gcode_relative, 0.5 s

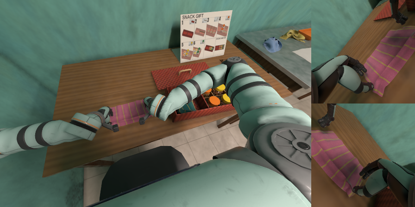R 378 -81 62, 0 0 -100, 99 12 0, 30, tips 12 18 105, 18 60 105, 3 61 105. L 378 113 62, 0 0 -100, -99 13 0, 30, tips 13 -18 105, 18 -60 105, 3 -60 105. Base. Head -17 52. Camera 133 -22 543, 48 -18 -86, -29 -96 4

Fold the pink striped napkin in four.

T1 G91 G1 X24.8 Y0.2 Z-5.0 A-0.2 B-0.3 C-0.5 S18.2
T1 M100 (thumb) -0.1 8.0 -0.5
T1 M100 (index) 0.0 -4.1 1.0
T1 M100 (middle) -0.1 -4.9 -0.3
T2 G91 G1 X22.8 Y3.0 Z-4.7 A0.0 B0.0 C0.6 S19.6
T2 M100 (thumb) 0.1 -6.4 -0.8
T2 M100 (index) 0.0 3.9 0.0
T2 M100 (middle) 0.0 5.1 -0.1
